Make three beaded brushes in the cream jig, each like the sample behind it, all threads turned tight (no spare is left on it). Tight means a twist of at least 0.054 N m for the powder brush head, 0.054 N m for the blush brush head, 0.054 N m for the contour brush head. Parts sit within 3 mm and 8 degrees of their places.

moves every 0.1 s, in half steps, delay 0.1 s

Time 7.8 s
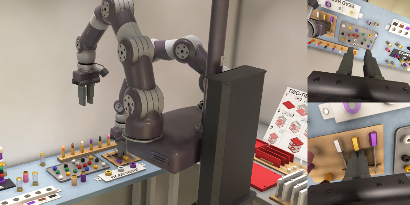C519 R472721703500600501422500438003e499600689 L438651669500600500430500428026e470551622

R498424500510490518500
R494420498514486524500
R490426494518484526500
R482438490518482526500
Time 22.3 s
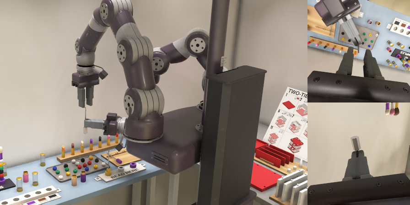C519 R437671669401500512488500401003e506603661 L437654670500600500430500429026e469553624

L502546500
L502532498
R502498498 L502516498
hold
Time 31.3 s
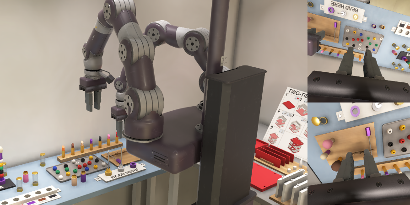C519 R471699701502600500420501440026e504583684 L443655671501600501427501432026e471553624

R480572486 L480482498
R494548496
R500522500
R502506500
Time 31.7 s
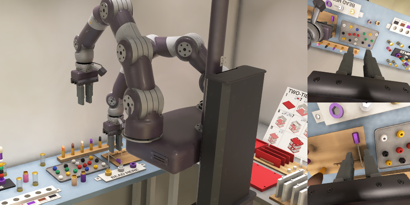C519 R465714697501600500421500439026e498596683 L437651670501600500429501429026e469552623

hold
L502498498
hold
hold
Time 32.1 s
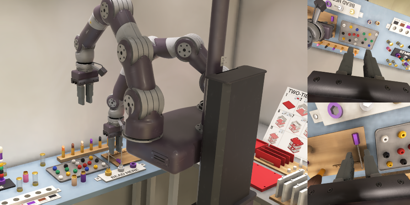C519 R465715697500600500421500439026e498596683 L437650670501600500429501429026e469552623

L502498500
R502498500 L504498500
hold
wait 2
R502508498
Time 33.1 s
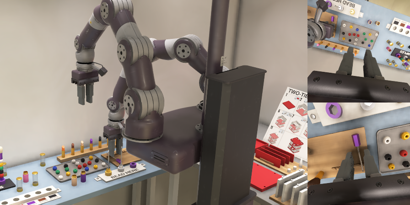C519 R466719697500600500421500438026e497599684 L437650670501600500429501429026e469552623

R502520500
hold
R502502498
hold
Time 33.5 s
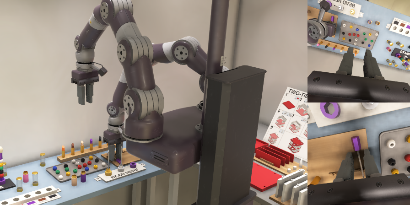C519 R466723697500600500421500438026e496603684 L437650670501600500429501429026e469552623

R502498498500500500474
hold
hold
hold
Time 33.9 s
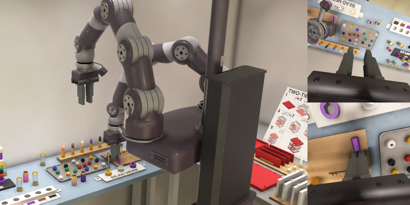C519 R466723697500600500421500438003e496603684 L437650670501600500429501429026e469552623

R500496500
R500482500
R502464500502498502500
R500442500506494510500
R498426500510488518500
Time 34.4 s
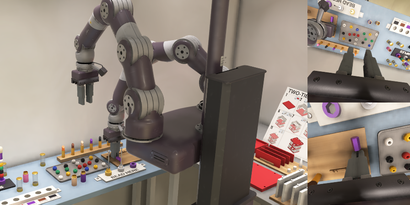C519 R466719697499600500422500438003e497600684 L437650670501600500429501429026e469552623

R494422498512484522500
R490428496514482526500
R486436492516482528500
R484444488516482528500e544466471 Le498500502
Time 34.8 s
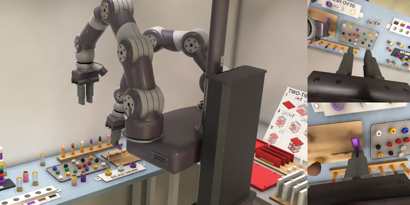C519 R464704697483598508430493429003e504585680 L437650670501600500429501429026e469552623

R480452482516482528500e548480467 Le498500504
R478454480516482528500e536482470
R478456478518484528500e522482476
R476460476518484528500e514484478
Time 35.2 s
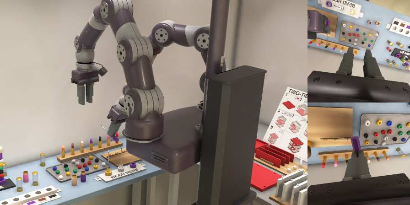C519 R460693694461591515442488420003e513578674 L437650670501600500429501429026e469552623

R474464476516484530500e512494482
R474466474516482530500e512500484
R476470474516484530500e506506486
R476472474516486530500
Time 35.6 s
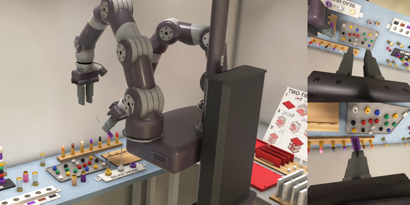C519 R454685689440578520455488412003e516576669 L437651670501600500429501429026e469552624

R476476474516486532500
R474476474516486532500
R476476472516486532500
R478478472514488532500
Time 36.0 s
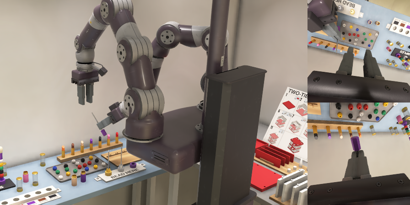C519 R449680684422560521467490406003e516579666 L437650670501600500429501429026e469552623

R476480472514488534500
R476480472514488534500
R478482472514488534500
R478482470514490534500
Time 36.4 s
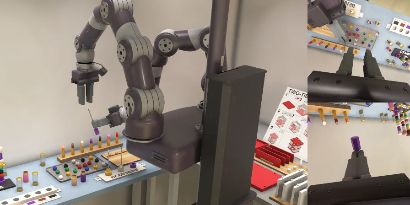C519 R444676678409537519477493403003e513587664 L437650670501600500429501429026e469552623

R480482470514490534500
R482482472514492534500
R486486476510494530500
R490490480508494524500
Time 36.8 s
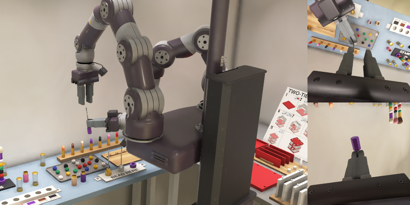C519 R439672672402512515485498401003e510598662 L437650670501600500429500429026e469552623

R494494488
R500496496502498504500
hold
R502498500
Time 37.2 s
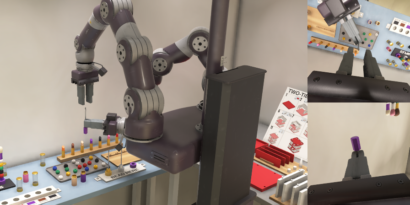C519 R437671669401501512488500401003e509603661 L437650670501600500429501429026e469552623

L502500500
L502512500
L502526500500500502500
L502542500
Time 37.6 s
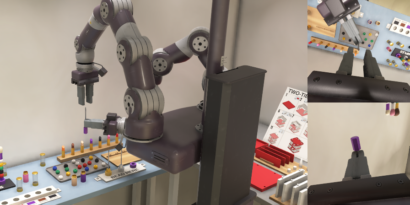C519 R437671669401501512488500401003e509603661 L437652670501600500429501429026e469553624

L504550500
L504546498
L502534498
L502518498
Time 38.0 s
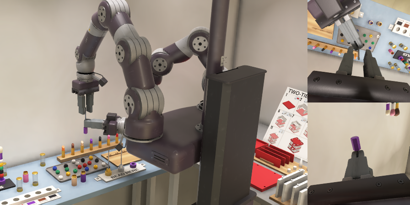C519 R437671669401501512488500401003e509603661 L437661671500600500429500429026e467556628

hold
hold
L502498500500500500474
L502498500
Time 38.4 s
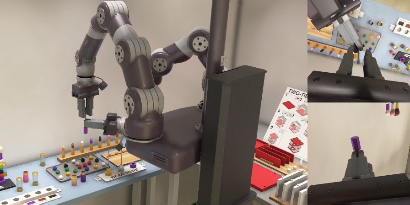C519 R437671669401501512488500401003e509603661 L437664670500600500429500429026e466558629

hold
hold
R502498498500500500523
hold
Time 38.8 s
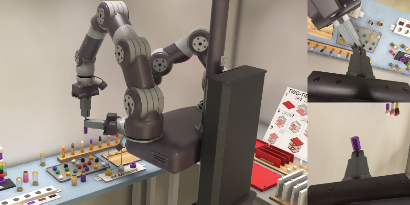C519 R437671669401500512488500401003e509603661 L437664671500600500429500429003e466558629

hold
hold
R506500500
R518500498
R534498498500502498500e498492502 Le500502500
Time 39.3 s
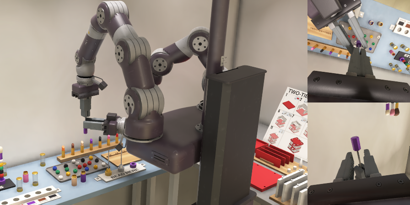C519 R437671669401501512488500401026e509603661 L437664670500600500429500429003e466558629

R552498517498506490500e504474508 Le500504500
R557498539496512482500
R549500557494516474500
R539500567494518470500
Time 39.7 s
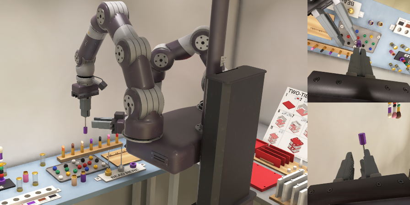C519 R447671673402508516484500401026e511598663 L437664670500600500429500429003e466558629

R535500570492520468500
R533500572490522468500
R535498572490522468500
R537498570488522468500
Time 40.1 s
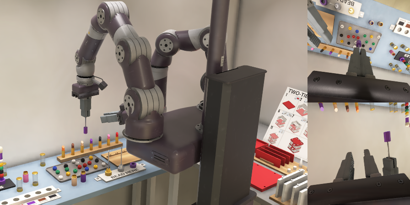C519 R454671688409531528470499404026e516585669 L437664671500600500429500429003e466558629

R541498567486522468500
R543498565486522468500 L504498498
R549498563484520468500 L516500502500502500500
R553498559484520470500 L534504508500504500500
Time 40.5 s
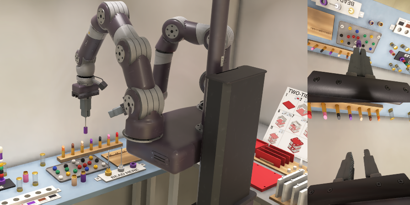C519 R462671702424553537456499410026e522573673 L438664671500600500429500429003e466558629

R557496557484522470500 L560508517500508502500
R561498553482522470500 L584512523500512500500
R565496549480522472500 L598514525502514500500
R569496545480522474500 L602514527502516500500
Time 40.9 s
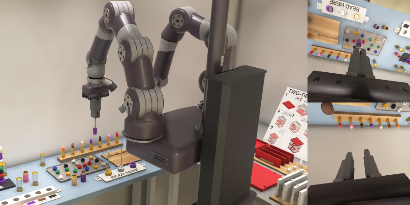C519 R473671714443572539444499417026e529565677 L449666674499600500425499433003e472558631

R573496541480524474500 L604514527500516498500
R575496539478524474500 L602518527500516498500
R578496535478524476500 L600526525500516498500
R582496533478524478500 L592536523500514498500
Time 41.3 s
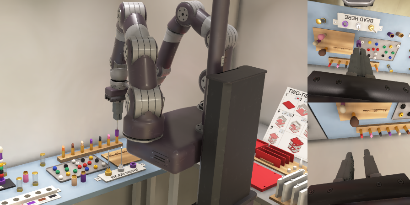C519 R488671723463587534431499428026e534560680 L471669680499600500418499442003e482559636

R584494533476524480500 L566562517502510498500
R584492533474524480500 L536586510502506498500
R582494531474526480500 L514598504
R580494527476526482500 L502594502
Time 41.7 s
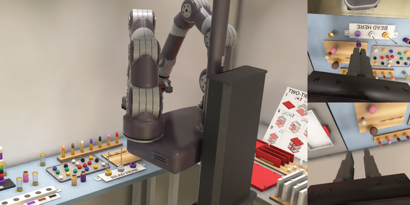C519 R505670730482596523419499441026e539557684 L485682684499600500414499449003e489567645

R578492525474526484500 L498574498
R574492523474524484500 L500548496
R560494519480520488500 L500522496
R542494513486514492500
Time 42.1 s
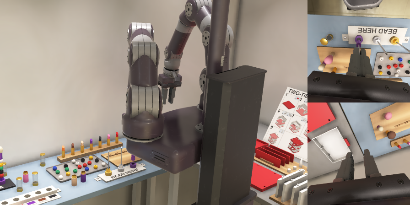C519 R521669736496600506410499457026e543558692 L486699684500600500414500449003e489579652

R522494504492506494500
hold
hold
hold
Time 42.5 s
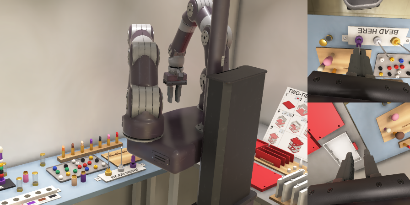C519 R526668738500600499407500462026e544558695 L486699684500600500414500449003e489579652

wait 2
R500498496
L498498496
hold
R500498496
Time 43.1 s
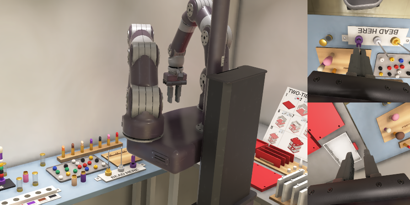C519 R526669738500600499407500462026e544558695 L485699684500600500414500449003e489579652

hold
hold
L502500498
L502506496500502500500
L502508496
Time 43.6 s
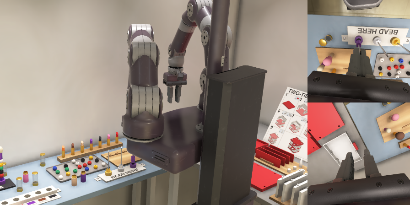C519 R526669738500600499407500462026e544558695 L485700684500600500414500449003e489579652

L502510498500502500500
L500510498
L500510496
L500508496
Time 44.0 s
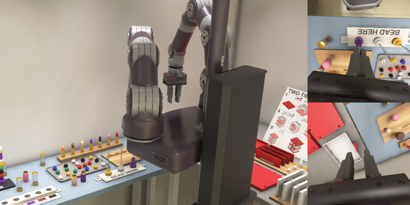C519 R526669738500600499407500462026e544558695 L486702684500600500413500450003e489581653

L500508498
L500510498
L500510498
L500508496
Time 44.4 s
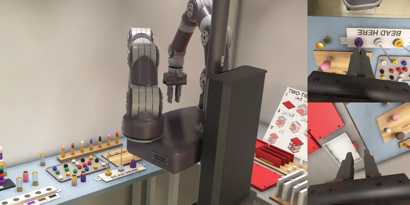C519 R526669738500600499407500462026e544558695 L486705684500600500413500450003e489583654

L500506496
hold
L500498498
hold
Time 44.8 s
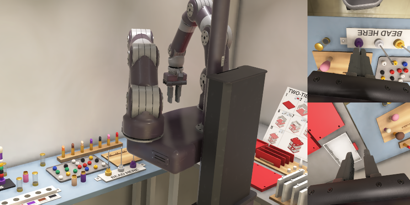C519 R526669737500600499407500462026e544558695 L486705684500600500413500450003e488584655

hold
hold
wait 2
L500498496502500500523
hold
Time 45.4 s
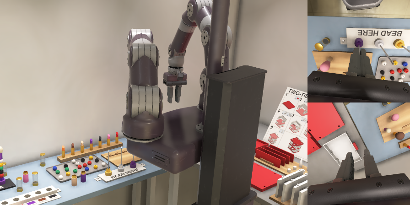C519 R526669738500600499407500462026e544558695 L486705684500600500413500450003e488584655

L500498498500502500500
hold
L500498498500500500500
L500486496
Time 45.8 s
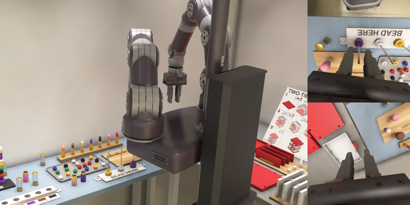C519 R526669738500600499407500462026e544558695 L486705684500600500413500451026e489584655

L500468496
L496440496
L488418494
L456432487500496500500
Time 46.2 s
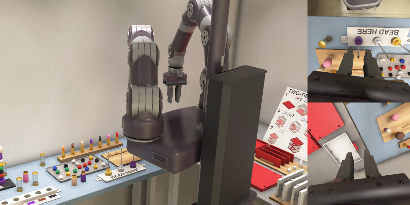C519 R526669738500600499407500462026e544558695 L485699684500600500413500451026e489578652

L420464481500492500500
L398492479500490500500
L390506477498490500500
L390510475498492500500
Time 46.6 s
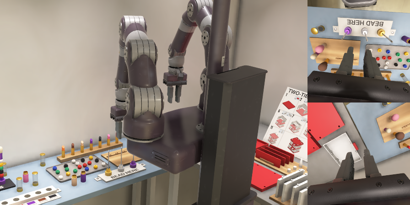C519 R526669738500600499407500462026e544559695 L471690681500600501415501447026e480572646

L390512475500492502500
L390510475500492502500
L390512475500494502500
L390510477500494502500
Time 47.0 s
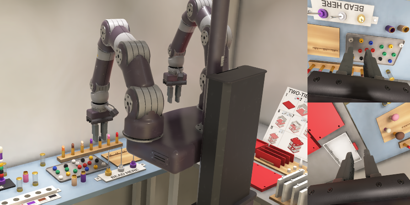C519 R526669738500600499407500462026e544558695 L445692676501600500419501441026e461576642

L392512477
L400528477500498502500
L414548481500498502500
L444574487
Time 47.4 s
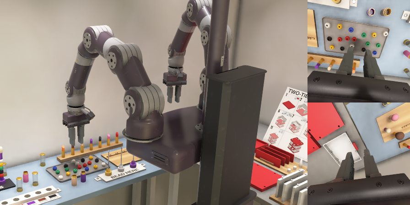C519 R526669738500600499407500462026e544558695 L426696672501600500420501439026e451582640

L476592494
L494580498
L500554498
L502528498502500502500
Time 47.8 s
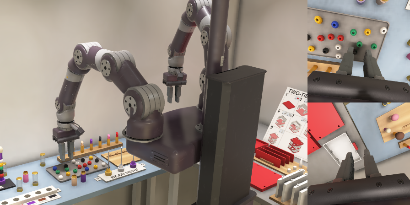C519 R526669738500600499407500462026e544558695 L418713671501600499421500439026e445597642

L502510498
hold
hold
L500506496
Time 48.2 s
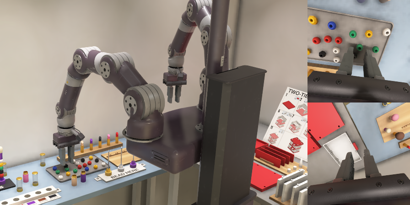C519 R526668737500600499407500462026e544558695 L419716671500600500421500439026e444600642

L500516494500498500500
L502524492
L502526494
L500524496
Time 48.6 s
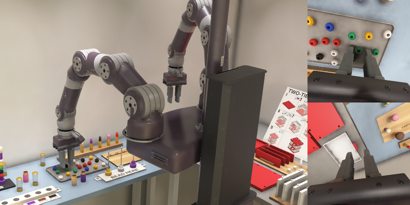C519 R526669738500600499407500462026e544558695 L419720670500600500421500438026e444602642

L500518498
hold
hold
L500498500500500500486
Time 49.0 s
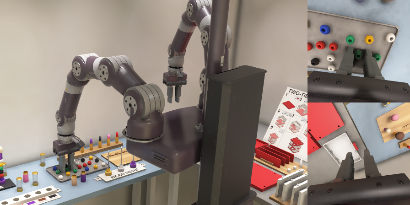C519 R526669738500600499407500462026e544558695 L419724670500600500421500438026e443606643

hold
hold
hold
L502496496
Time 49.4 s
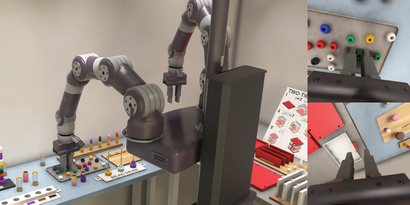C519 R526669738500600499407500462026e544558695 L419724670500600500421500438016e443606643

L502486496500500500494
L500468498
L500440498
L502418498
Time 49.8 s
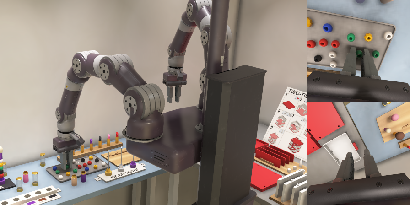C519 R526669738500600499407500462026e544558695 L419719670500600500421500438016e444603643

L506404498500500500500
L514400496
L534408492500498500500
L556422491
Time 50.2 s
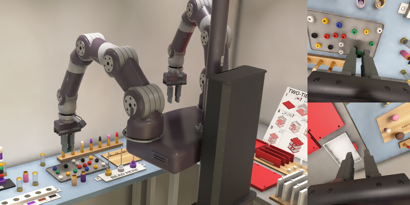C519 R526669737500600499407500462026e544558695 L421700670499600501421500438016e447587639

L580448489498496498500
L594472487
L602488487
L602496485
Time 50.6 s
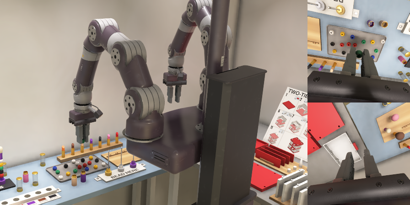C519 R526669738500600499407500462026e544558695 L438690667499600500423499436016e458574637

L598500485500502498500
L592502487
L570502489500502498500
L546500493500504498500
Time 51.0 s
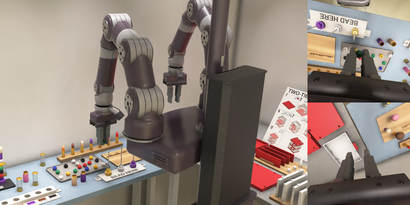C519 R526669738500600499407500462026e544558695 L457690665499600500422500437016e469569638

L522500496
L508500496500500500500
hold
L500498498
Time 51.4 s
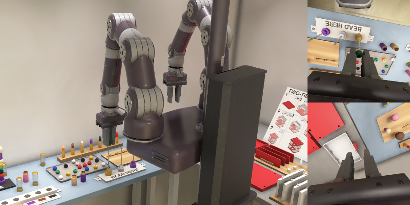C519 R526669738500600499407500462026e544559695 L461690665500600500421500438016e472568639

L500500498
L498508498
L498518498
L498522498
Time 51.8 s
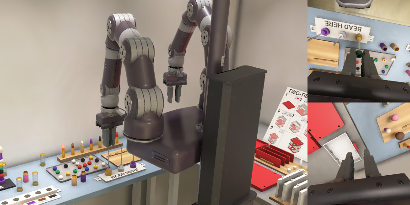C519 R526669738500600499407500462026e544558695 L461692665500600500421500438016e472570640

L498524498
L500526498
L500532498
L500546498
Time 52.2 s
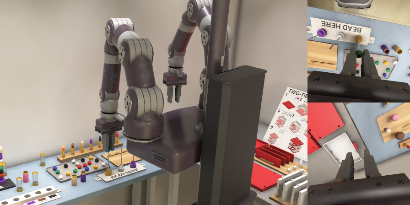C519 R526669738500600499407500462026e544558695 L461698665500600500421500438016e471573642

L500558500
L500562500
L500558498
L500546496
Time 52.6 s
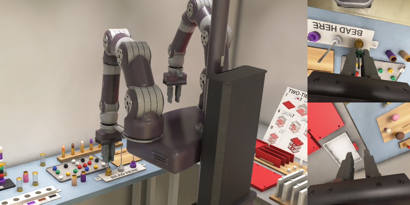C519 R526669738500600499407500462026e544558695 L461710665500600500421500438016e469584647

L500528496
L502512498
hold
hold
